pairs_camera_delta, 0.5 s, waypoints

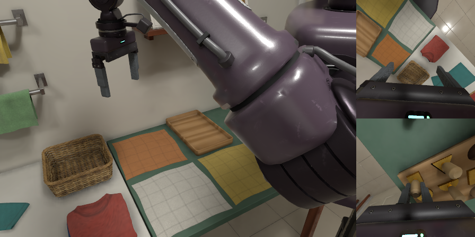R 522 7 1086, 2 79 62, -99 8 -7, 24. L -146 -92 645, 4 86 51, -45 47 -76, 110. Base. Camera 648, -4 -86 -51

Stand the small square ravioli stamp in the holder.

R: position x=-1 y=+3 z=+2 grip=-24 | L: position x=+0 y=+0 z=+0 | base forward=+0 left=+0 turn_left=+0.0
